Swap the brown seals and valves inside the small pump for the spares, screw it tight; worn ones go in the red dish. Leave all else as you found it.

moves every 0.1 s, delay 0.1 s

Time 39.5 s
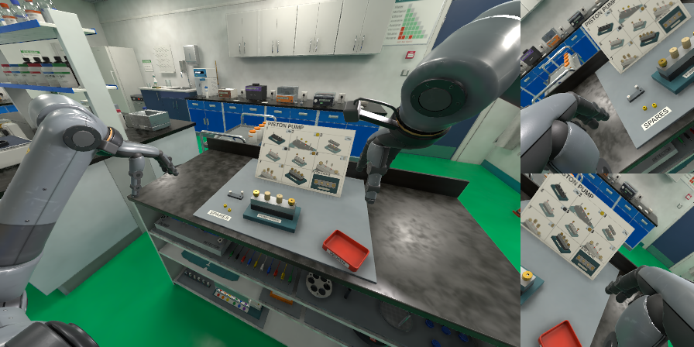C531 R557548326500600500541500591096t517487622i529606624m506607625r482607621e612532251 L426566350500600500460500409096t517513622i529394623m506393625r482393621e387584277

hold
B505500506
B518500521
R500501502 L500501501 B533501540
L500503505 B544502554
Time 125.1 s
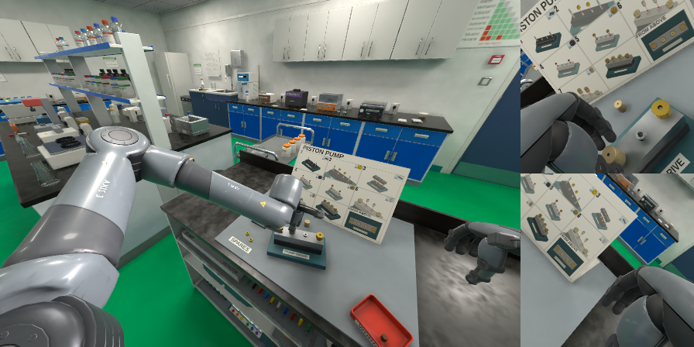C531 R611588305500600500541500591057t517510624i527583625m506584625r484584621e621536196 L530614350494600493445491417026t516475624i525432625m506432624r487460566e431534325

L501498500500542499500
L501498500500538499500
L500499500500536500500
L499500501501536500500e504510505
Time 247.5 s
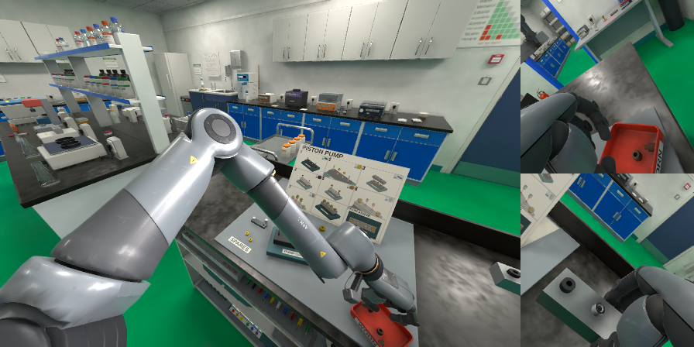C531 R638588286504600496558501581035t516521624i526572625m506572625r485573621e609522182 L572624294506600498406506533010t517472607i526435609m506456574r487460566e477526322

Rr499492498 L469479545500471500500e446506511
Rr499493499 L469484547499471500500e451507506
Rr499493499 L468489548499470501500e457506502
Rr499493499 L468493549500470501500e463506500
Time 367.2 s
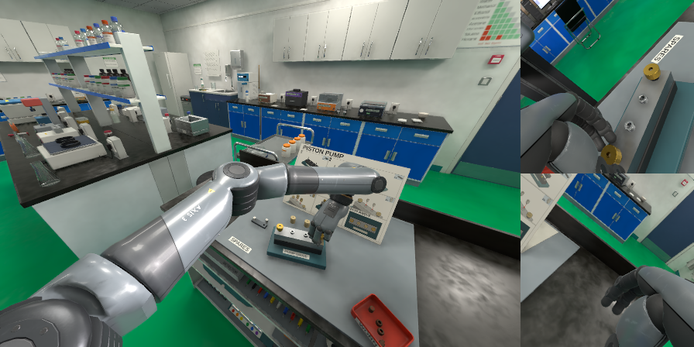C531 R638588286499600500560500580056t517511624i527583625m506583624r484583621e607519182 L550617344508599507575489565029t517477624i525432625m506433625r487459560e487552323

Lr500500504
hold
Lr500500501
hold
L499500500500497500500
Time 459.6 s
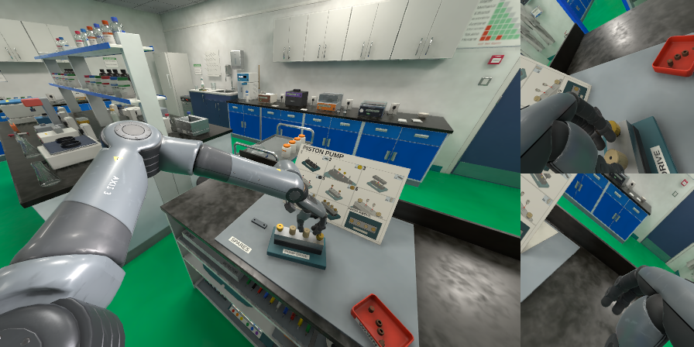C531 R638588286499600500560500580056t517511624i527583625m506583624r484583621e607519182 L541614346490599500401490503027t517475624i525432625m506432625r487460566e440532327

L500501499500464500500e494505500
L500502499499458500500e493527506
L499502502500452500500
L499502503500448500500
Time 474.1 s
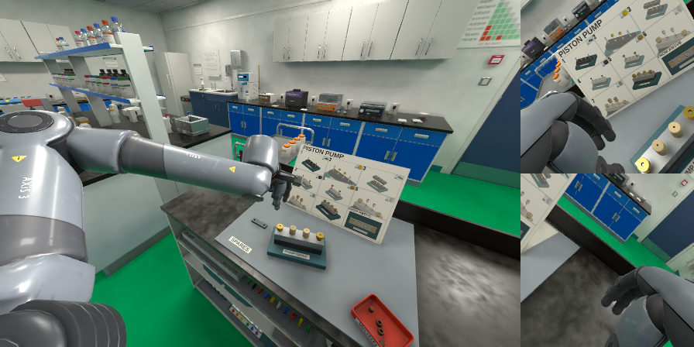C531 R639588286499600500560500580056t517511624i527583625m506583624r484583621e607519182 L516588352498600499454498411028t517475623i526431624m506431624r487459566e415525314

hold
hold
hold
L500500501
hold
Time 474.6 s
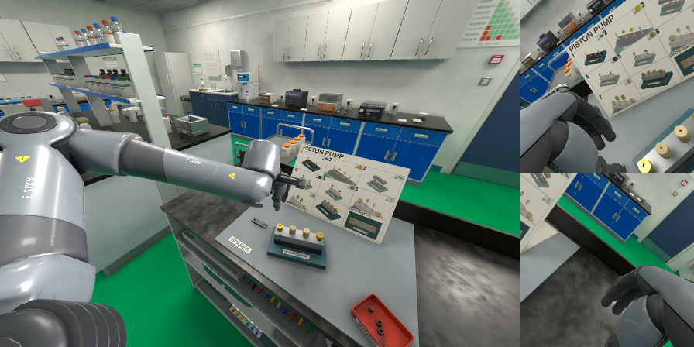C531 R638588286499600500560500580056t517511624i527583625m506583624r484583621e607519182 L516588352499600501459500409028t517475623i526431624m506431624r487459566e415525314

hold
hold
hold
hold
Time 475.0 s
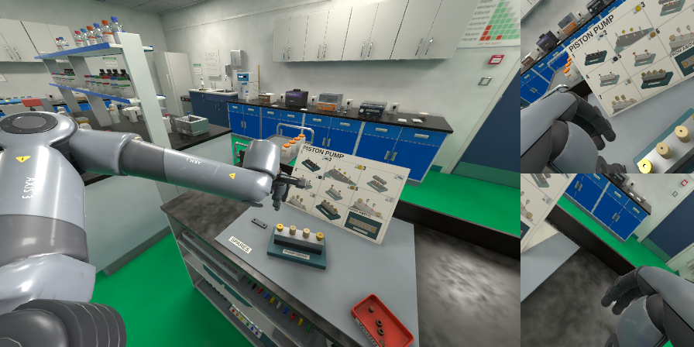C531 R639588286499600500560500580056t517511624i527583625m506583624r484583621e607519182 L516588352499600501459500409028t517475623i526431624m506431624r487459566e415525314

hold
hold
hold
hold
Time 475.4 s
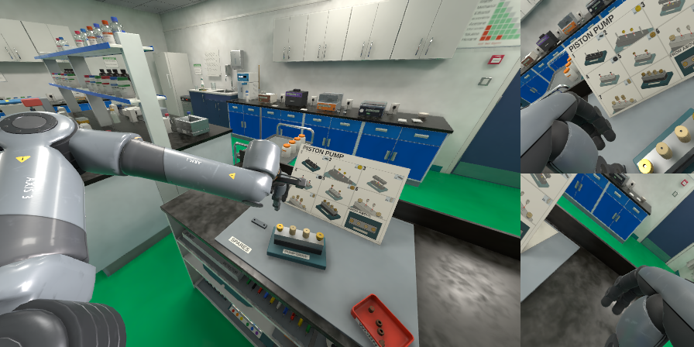C531 R638588286499600500560500580056t517511624i527583625m506583624r484583621e607519182 L516588352499600501459500409028t517475623i526431624m506431624r487459566e415525314

done
